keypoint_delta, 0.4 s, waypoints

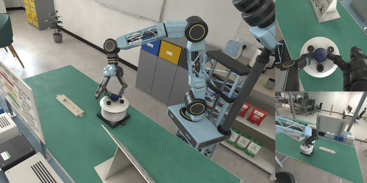R -59 658 889, 14 85 -52, -95 -3 -30, 40, tips 0 -34 175, 30 103 173, 0 29 177, -30 99 175. Base. Camera 826, 7 57 82, 99 -12 0

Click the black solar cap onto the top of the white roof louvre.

R500510501487499493514500502t500515496i500504497m500480494r500500500 B500500500
